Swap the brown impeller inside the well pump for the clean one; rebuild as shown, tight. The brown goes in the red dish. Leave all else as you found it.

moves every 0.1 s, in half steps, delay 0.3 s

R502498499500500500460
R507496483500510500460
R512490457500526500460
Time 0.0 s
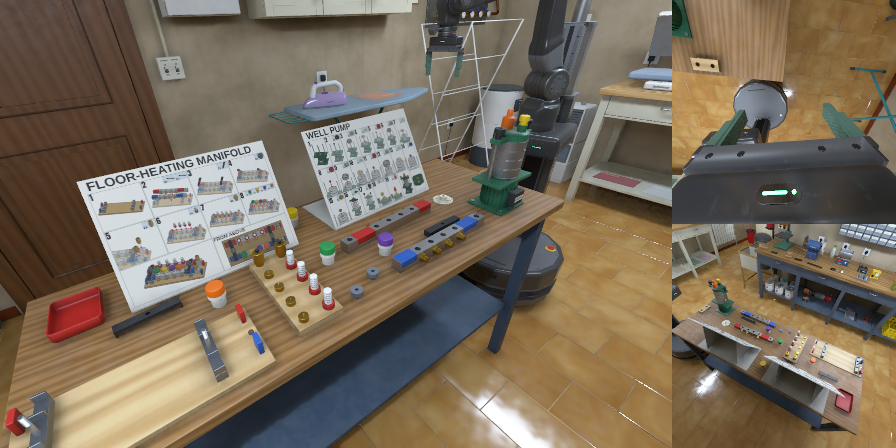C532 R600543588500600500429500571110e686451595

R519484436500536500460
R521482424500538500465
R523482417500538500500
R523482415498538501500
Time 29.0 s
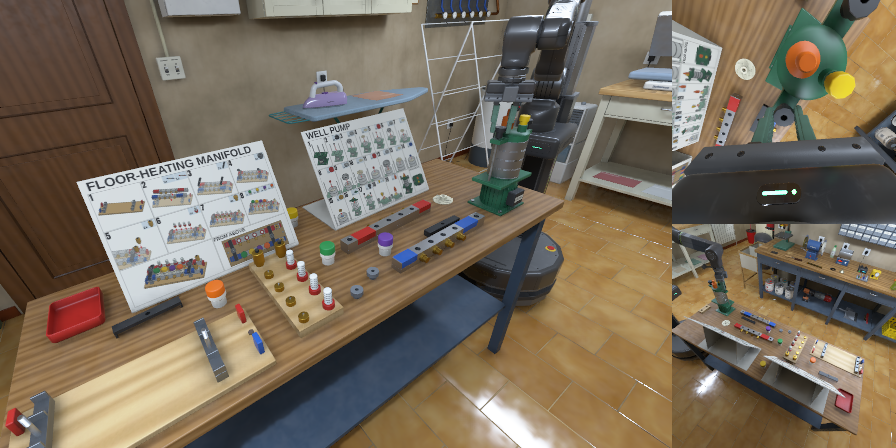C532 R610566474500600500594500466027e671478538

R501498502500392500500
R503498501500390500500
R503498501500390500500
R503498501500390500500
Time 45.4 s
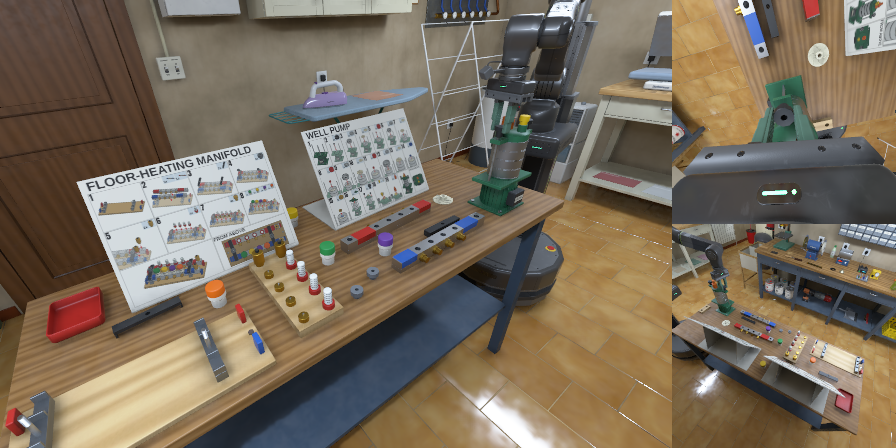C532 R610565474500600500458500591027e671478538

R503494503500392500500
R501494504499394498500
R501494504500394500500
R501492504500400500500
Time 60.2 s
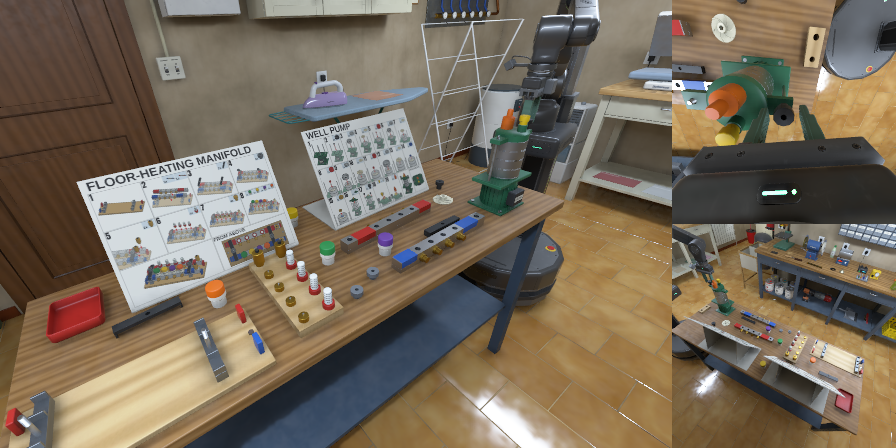C532 R639566494500600500578500562043e689461556

R501498502500564500500
R501500502500522500500
hold
R501498502500500500460
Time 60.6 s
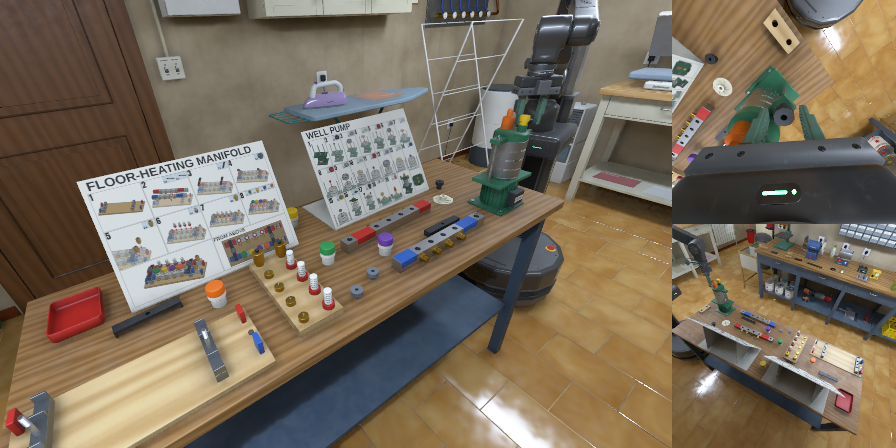C532 R639566494500600500599500486043e689461556

R501498502500500500460
R501498502500500500460
hold
R501498504500500500463
hold
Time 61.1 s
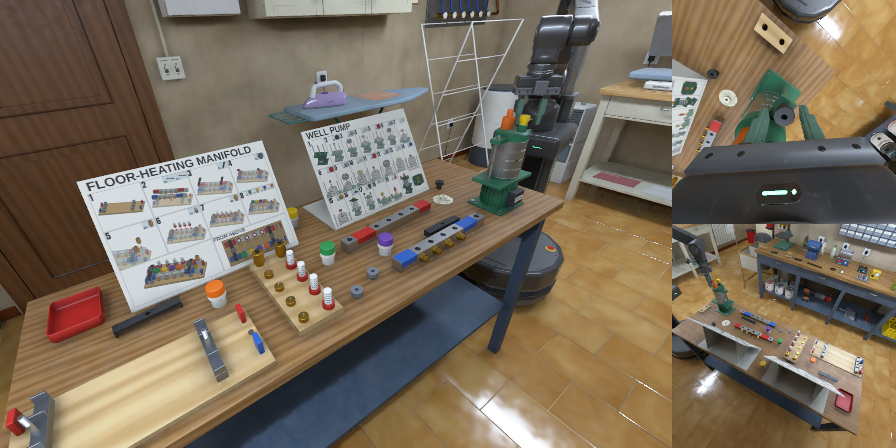C532 R639566494500600500597500476043e689461556

R501498504500492500500
R501498504498454501500
R501498504498412501500
R501498504500392500500
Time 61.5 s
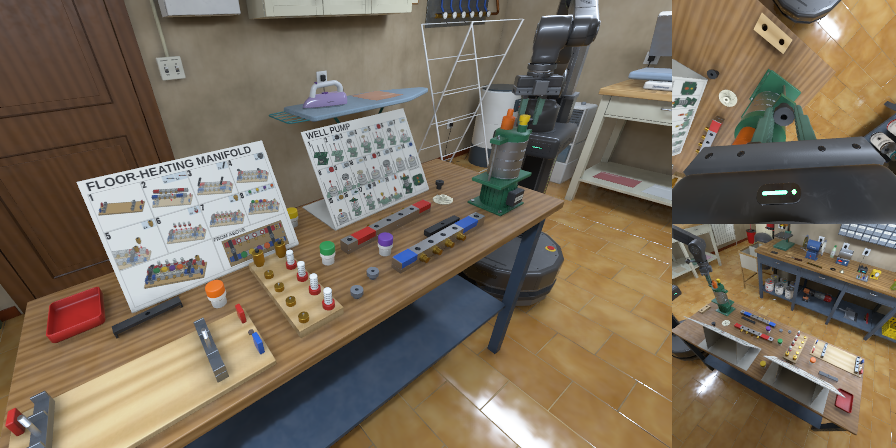C532 R639566493500600500597500476028e689461556

R501498504500388500500
R501498504500388500500
R501498504500390500500
R501498504501390502500
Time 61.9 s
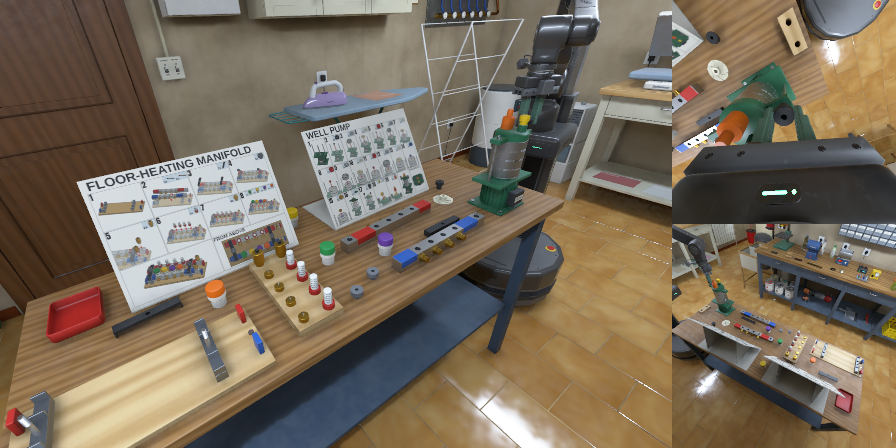C532 R639566493500600500596500530028e689460557

R501498502501390502500
R501498502500388500500
R501498502500388500500
R501498502500390500500
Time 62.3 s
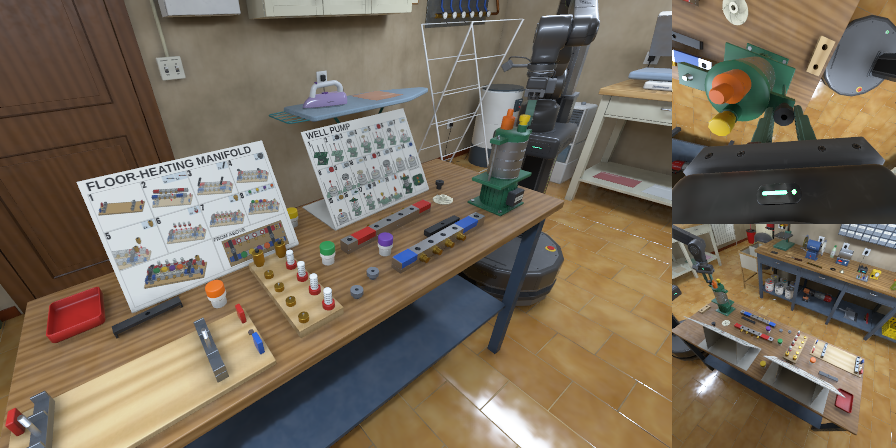C532 R639566494500600500542500591028e689460556

R501498502500390500500
R501498502500390500500
R501498502500388500500
R501498502500388500500
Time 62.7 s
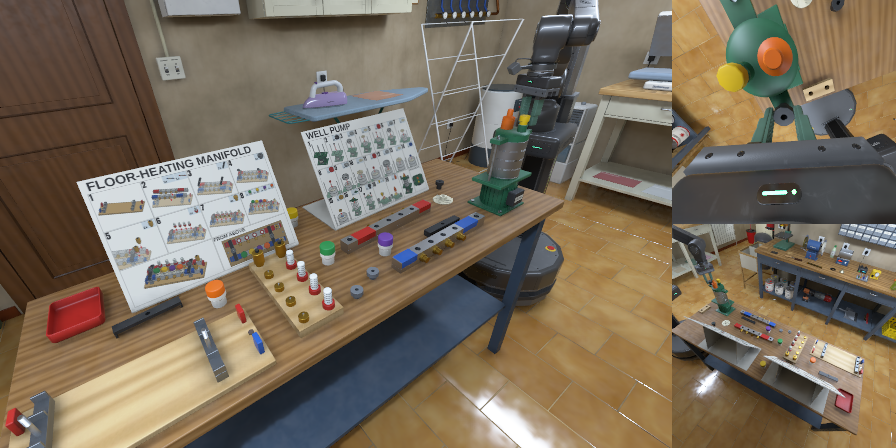C532 R639566494500600500461500592028e689461556

R501498502500390500500
R501498502500390500500
R501498502500390500500
R501498502500388500500
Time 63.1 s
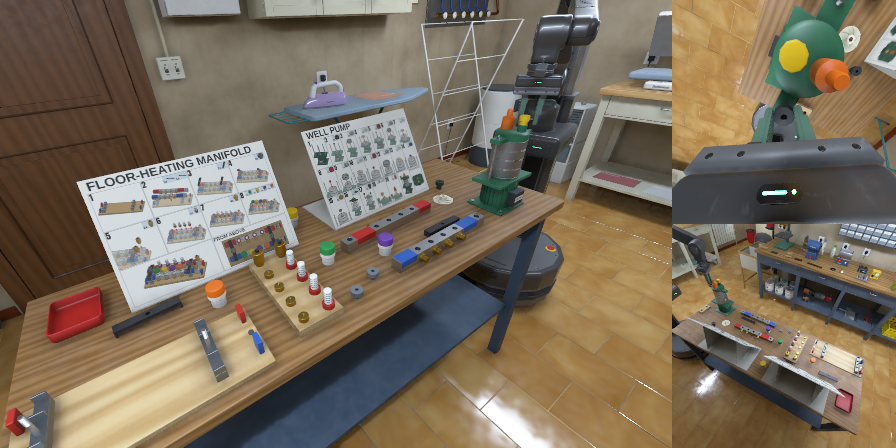C532 R639566494500600500405500533028e689461556

R501498502500388500500
R501498502500390500500
R501498502500390500500
R501498502500390500500
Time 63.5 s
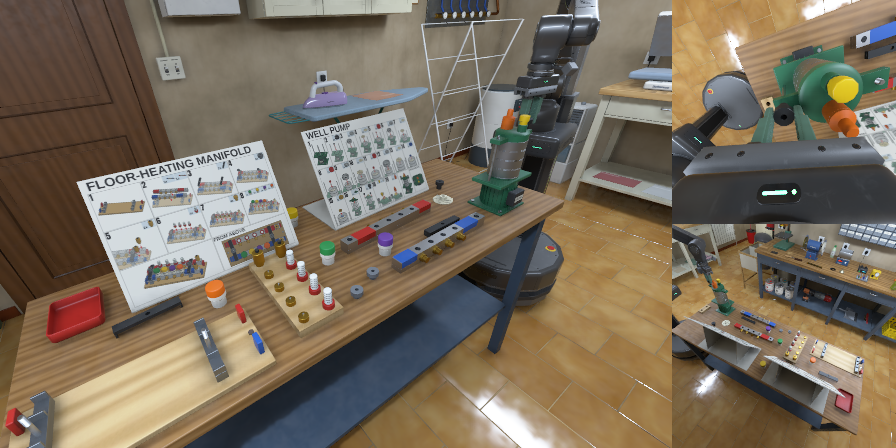C532 R639566494500600500412500452028e689461556

R501498502500388500500
R501498504500388500500
R501498504500390500500
R501498504500390500500
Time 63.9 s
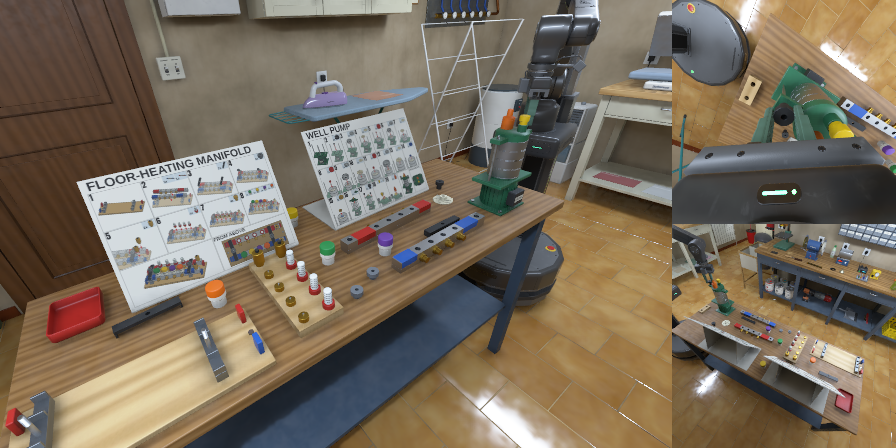C532 R639566494500600500466500406028e689461556

R501498504500396500500
R501498504500436500500
R501498504500478500500
hold
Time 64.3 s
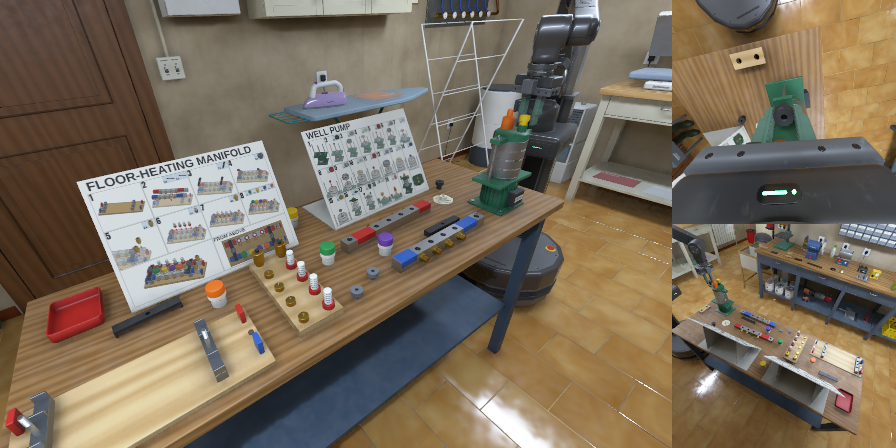C532 R639566494500600500556500417028e689461556

R501498504500500500500
R501498504500500500515
hold
hold
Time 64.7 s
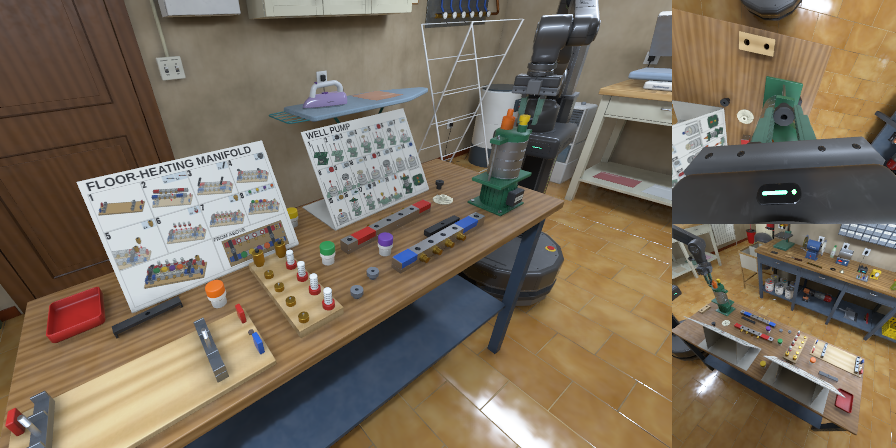C532 R639566493500600500577500437028e689460557

hold
R501498502500508500500
R500500500500548500500
R501500502500588500500
R501498502500606500500
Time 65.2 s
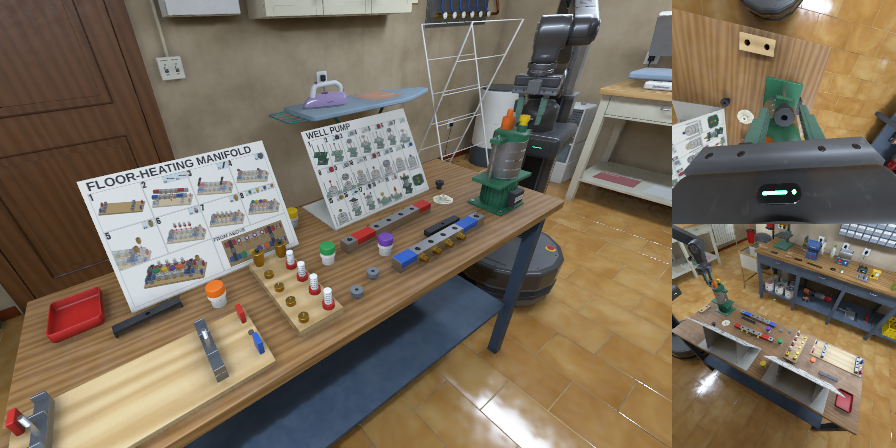C532 R639566494500600500578500437043e689460557

R501498502500610500500
R501498502500612500500
R501498504500612500500
R501498504500610500500
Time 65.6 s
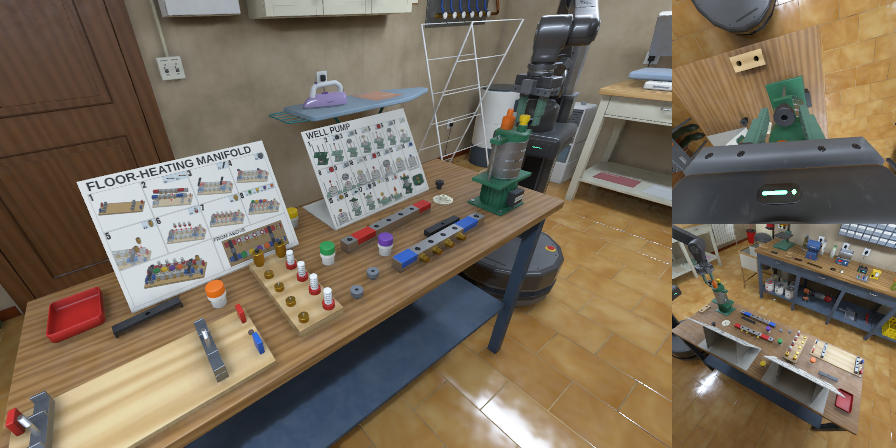C532 R639566494500600500534500406043e689461556

R501498502500610500500
R501498502500610500500
R501500502500610500500
R501500502500610500500
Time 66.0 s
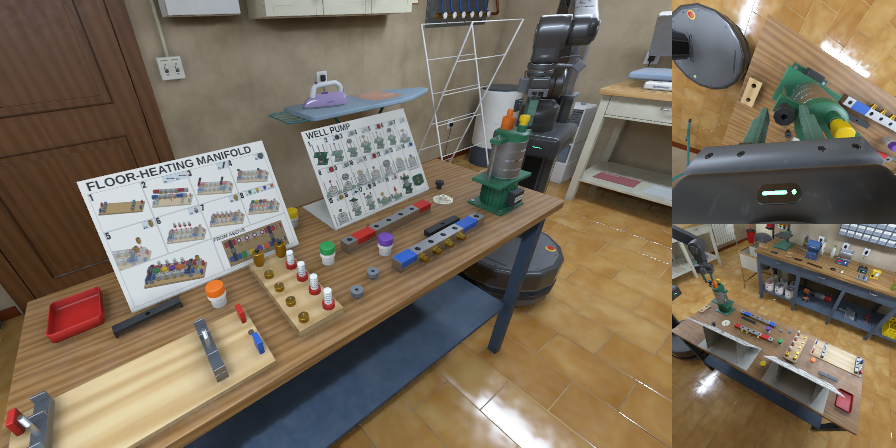C532 R639566494500600500462500408043e689461556

R501498502500612500500
R503498503500612500500
R503498503500610500500
R501498502500610500500
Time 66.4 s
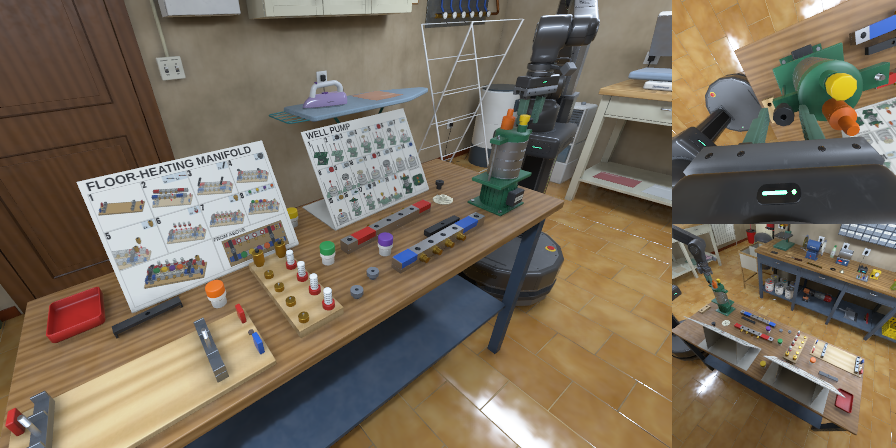C532 R639566494500600500403500476043e689461556

R501498502500610500500
R501498502500610500500
R501498502500610500500
R501498502500612500500
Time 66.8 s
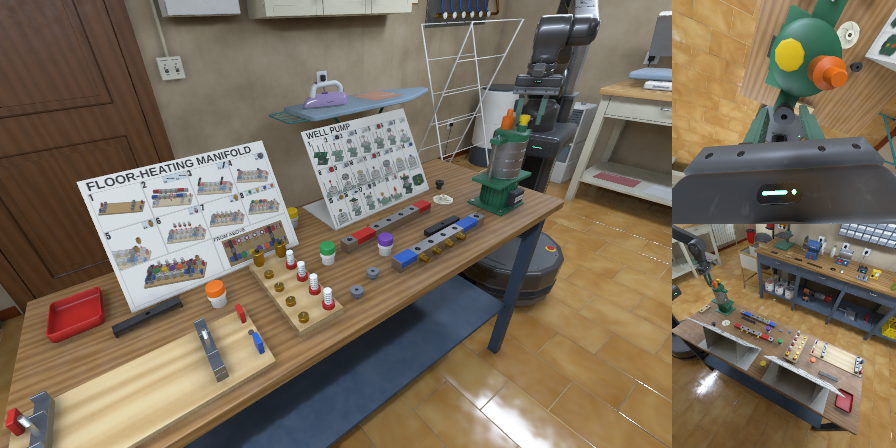C532 R639566494500600500417500556043e689461556

R501498502500612500500
R501498504500610500500
R501500504500610500500
R501500502498610501500
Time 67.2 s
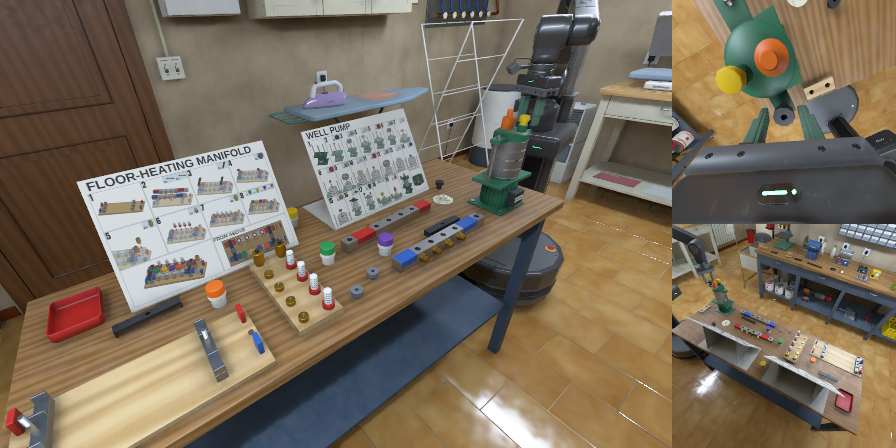C532 R639566494500600500475500597043e689461556

R501498502498610501500
R501496502500610500500
R501498504500612500500
R501500502500612500500
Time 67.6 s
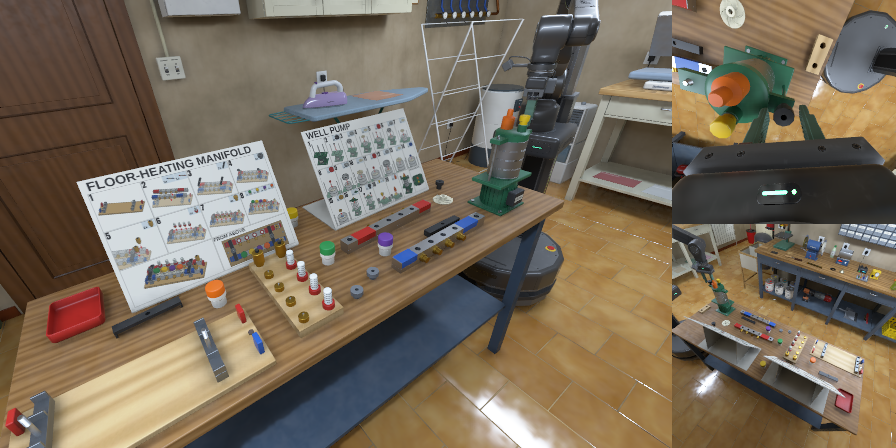C532 R639566494500600500555500583043e689461556

R501498502500602500500
R501498502500564500500
hold
hold
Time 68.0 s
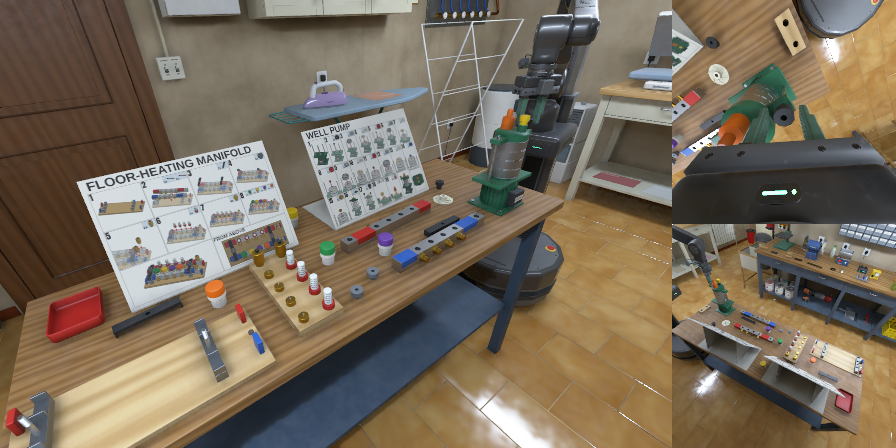C532 R639566494500600500600500504043e689461556

R501498502500500500460
R501498502500500500460
R501498504500500500460
hold
R501498502500500500460
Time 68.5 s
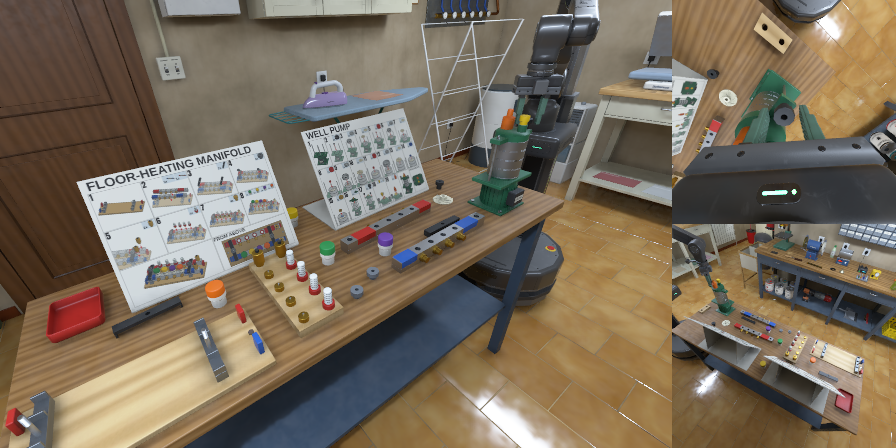C532 R639566494500600500597500476043e689461556

hold
R501498502498492501500
R501498502500454500500
R501498502500412500500
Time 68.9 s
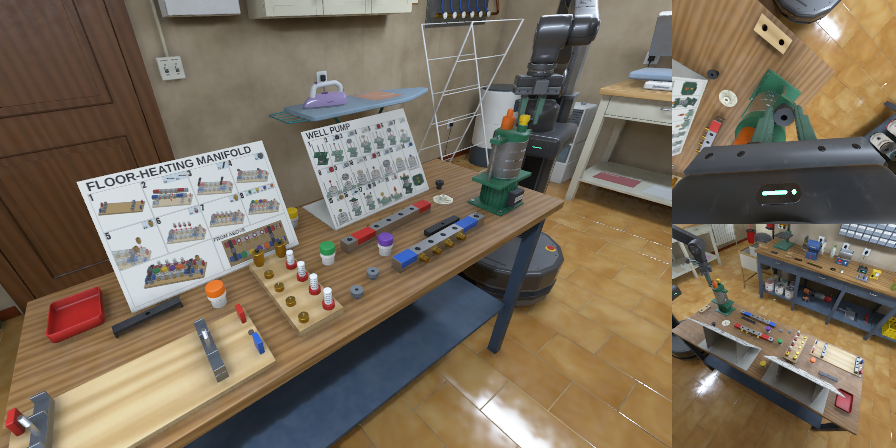C532 R639566494500600500597500476028e689461556

R501498502500392500500
R501498502500390500500
R501498502500390500500
R501498502500390500500
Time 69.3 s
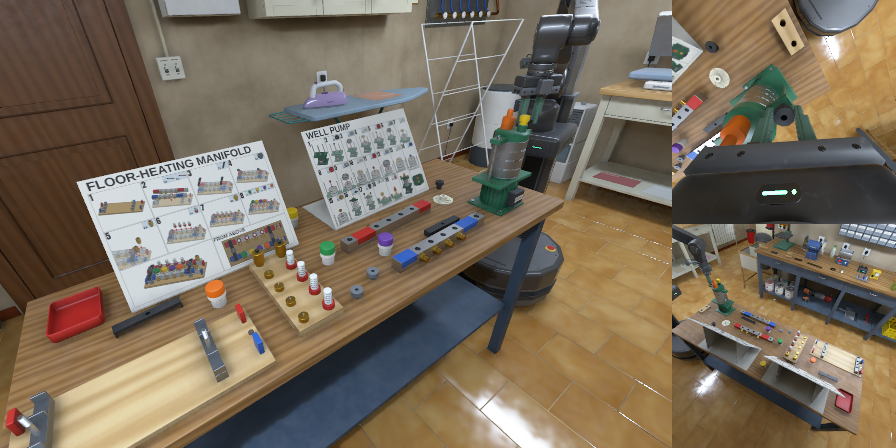C532 R639566494500600500598500520028e689461556

R503498501500390500500
R503498501500388500500
R503498501500388500500
R503498503500390500500
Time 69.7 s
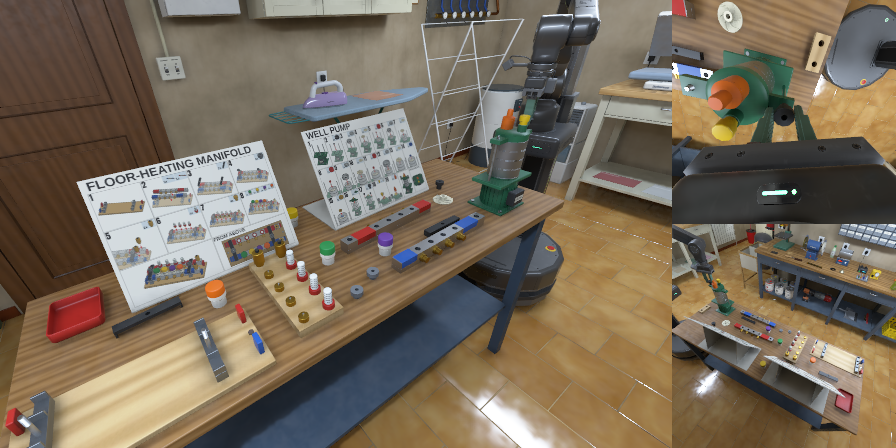C532 R639566494500600500552500586028e689461556

R501498504500390500500
R501498504500388500500
R501498504500388500500
R501498504500390500500
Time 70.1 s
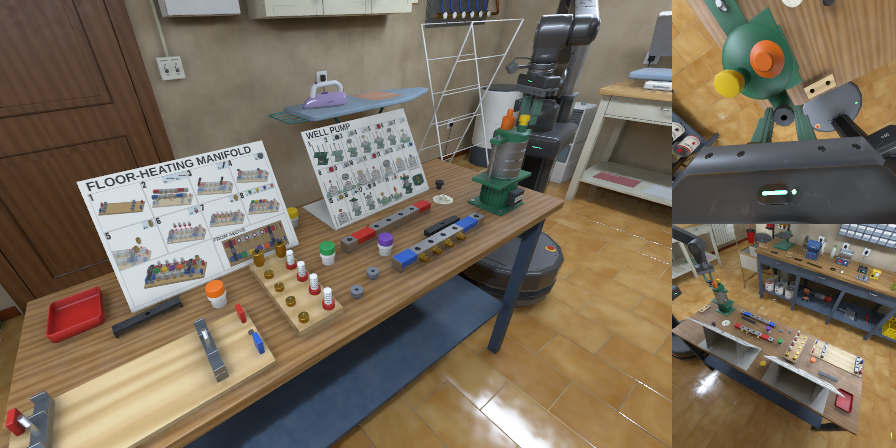C532 R639566494500600500471500596028e689460556

R501498504500390500500
R501498504500390500500
R501498504500390500500
R501498504500388500500
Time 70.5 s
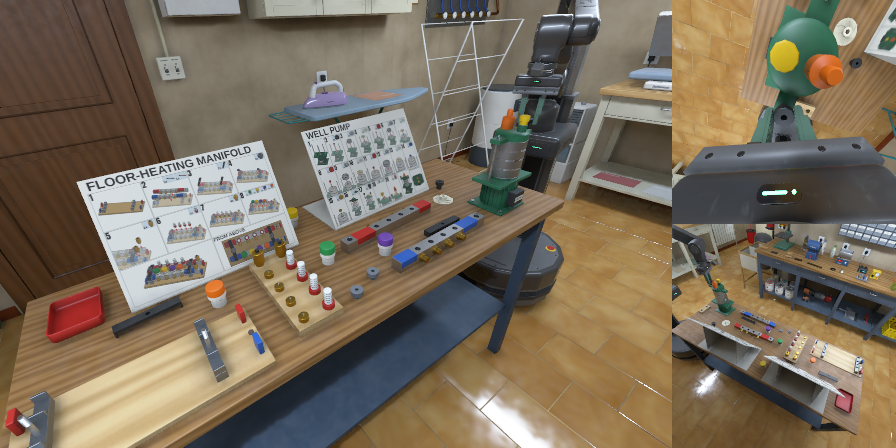C532 R639566493500600500414500552028e689460557

R501498504500388500500
R501498504500390500500
R501498504500390500500
R501498504500390500500
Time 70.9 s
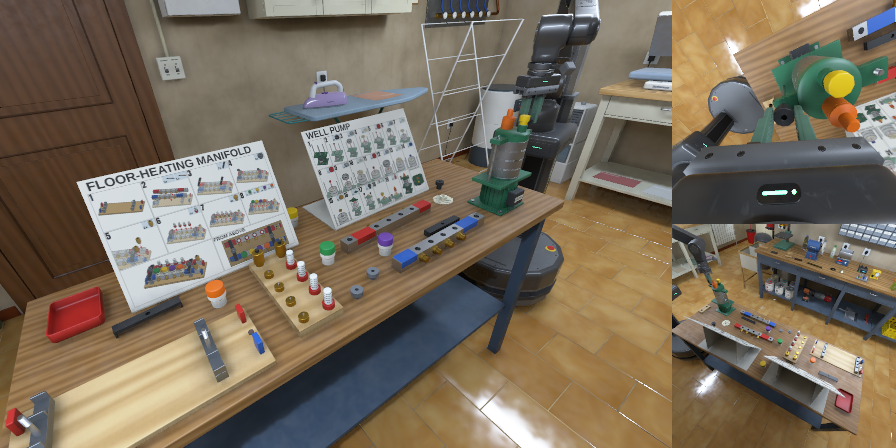C532 R639566493500600500408500461028e689460557

R501498504500390500500
R501498504500388500500
R499498503500388500500
R499498503500390500500
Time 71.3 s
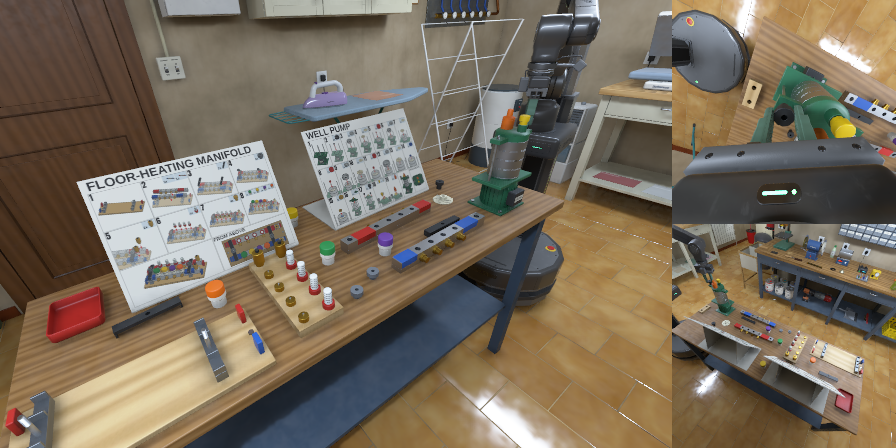C532 R639566494500600500466500406028e689460557

R501498502501390502500
R501498502500396500500
R501498502500436500500
R501498502500478500500
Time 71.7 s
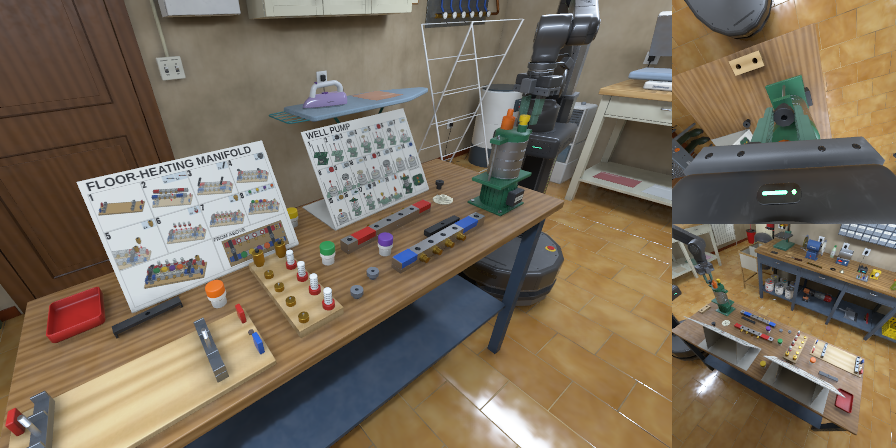C532 R639566494500600500547500412028e689460557

R501498502500496500500
hold
R501498502500500500514
hold
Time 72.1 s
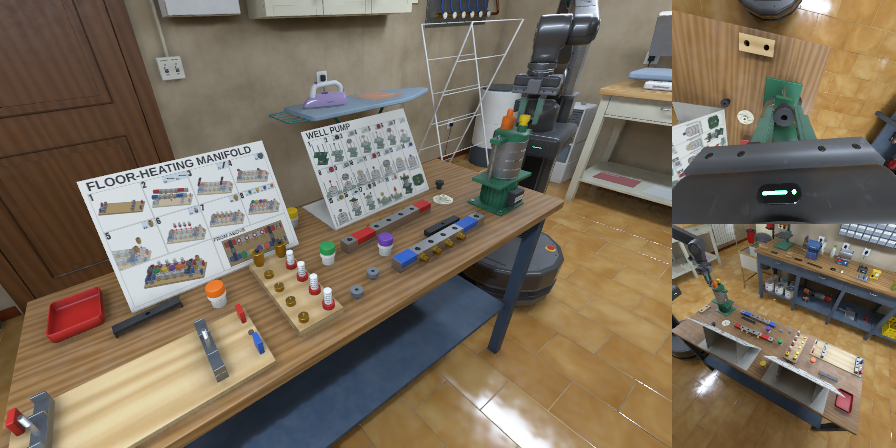C532 R639566494500600500577500436028e689460557

hold
hold
R501500502500508500500
R501500504500546500500
R501498504500588500500
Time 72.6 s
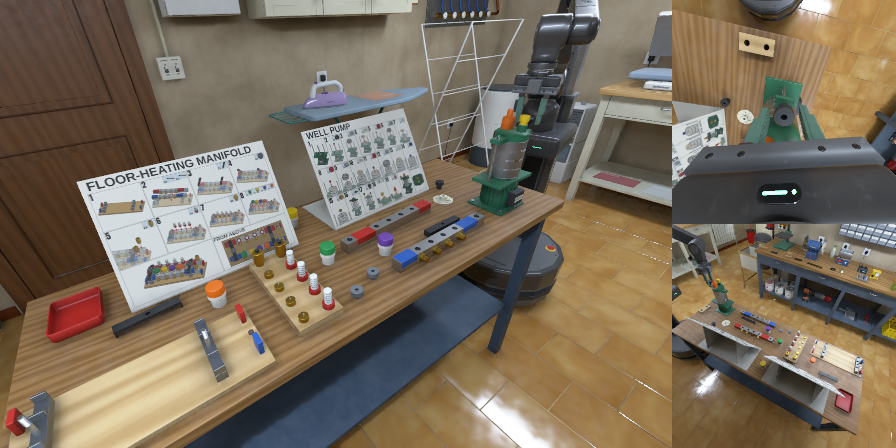C532 R639566494500600500577500437042e689460556

R501498502500606500500
R501498502500610500500
R501498502501612502500
R501498504501610502500
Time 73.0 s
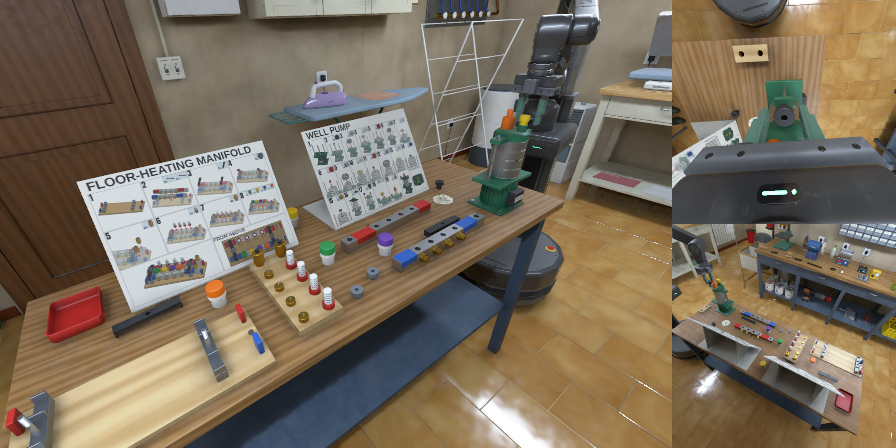C532 R639566494500600500552500414042e689461556

R501498504500610500500
R501498502500610500500
R501498502500610500500
R501500502500612500500
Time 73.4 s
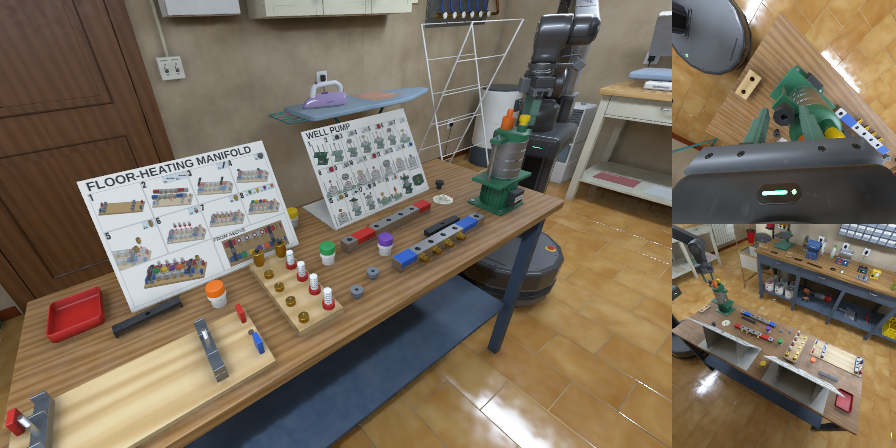C532 R639566494500600500472500404042e689460556

R501498502500612500500
R501498502500610500500
R503498503500610500500
R501498504500610500500
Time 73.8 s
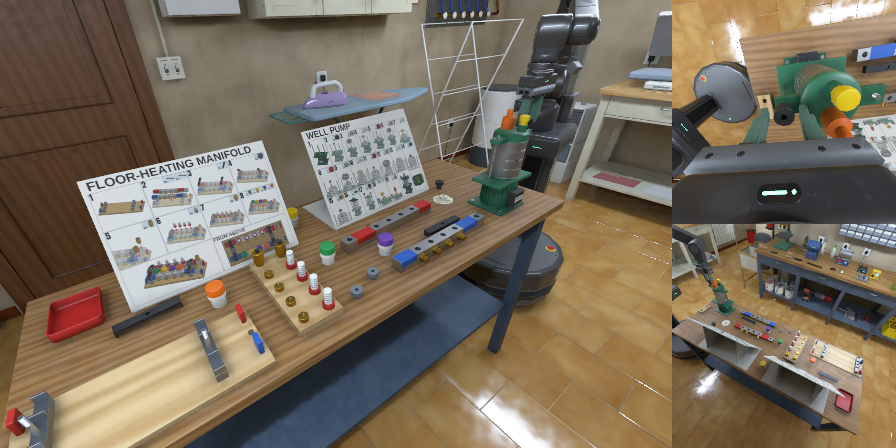C532 R639566494500600500410500457042e689461556

R501498502500610500500
R501498502500612500500
R501500502500612500500
R501498502500610500500
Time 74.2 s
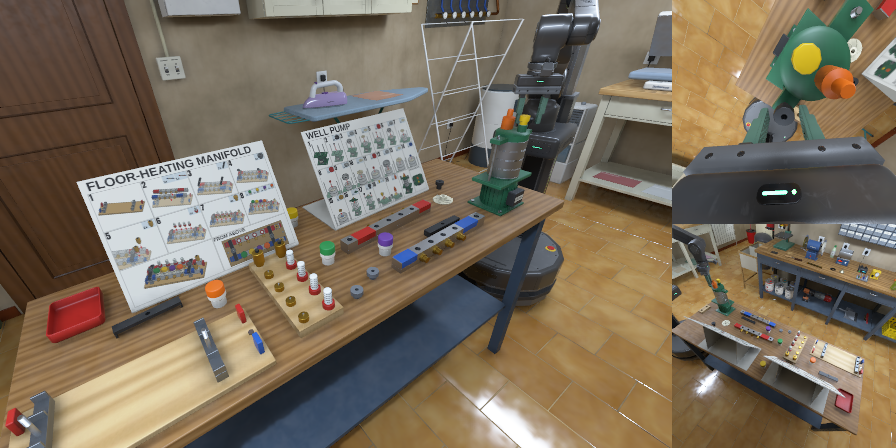C532 R639566494500600500407500537042e689460557

R501498502500610500500
R501498504498610501500
R501500504500610500500
R501498502500610500500
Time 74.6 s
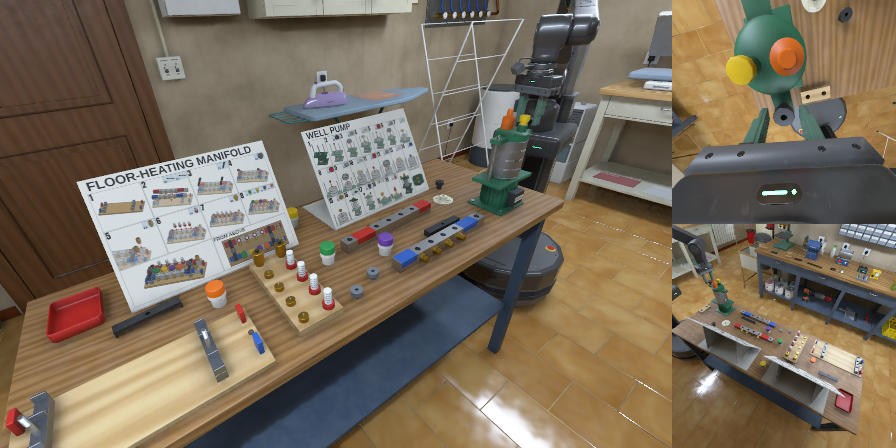C532 R639566494500600500466500594042e689461556

R500498500500610500500
R501498502500610500500
R501498504500612500500
R501498504501612502500
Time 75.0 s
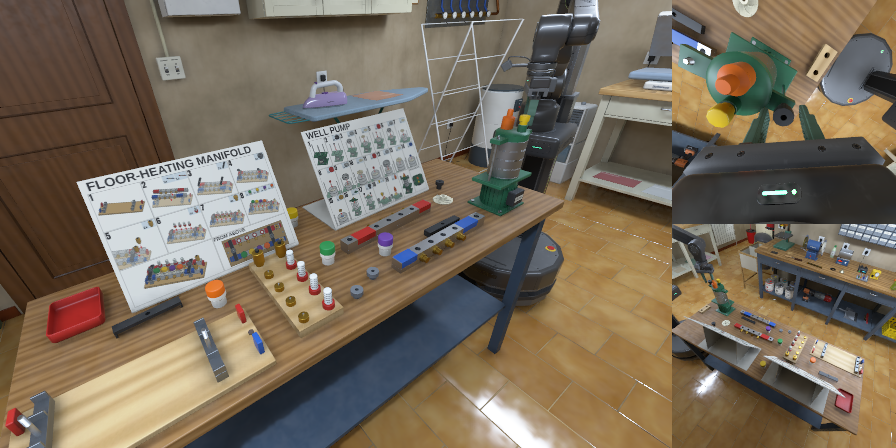C532 R639566494500600500546500589042e689461557

R501498502501610502500
R503498501500602500500
R501498502498564501500
R501498502498524501500
